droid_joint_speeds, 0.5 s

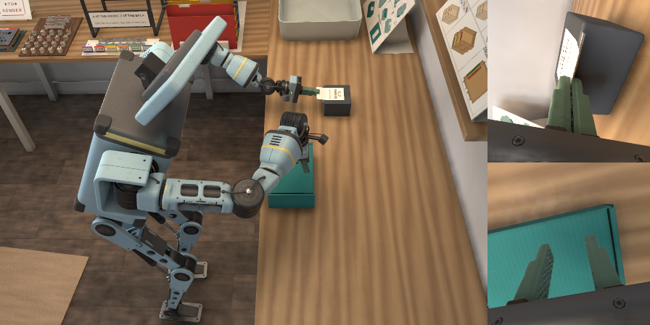R joints 104 3 -76 74 63 -95 67, 571 34 922, 21 0 -98, 1 -100 1, 36. L joints 63 69 -68 85 -66 -25 55, 622 509 842, 99 0 -17, -17 2 -99, 0. Torso joints 412. Base. Camera 522 -1133 2265, -10 66 -75, 100 7 -7

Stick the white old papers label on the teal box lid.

[0.00, 0.00, 0.00, 0.00, 0.00, 0.00, 0.00, 0.68, 0.01, 0.24, 0.01, 0.33, 0.32, -0.03, -0.25, 1.00, 0.000, 0.000, 0.000, 0.000]
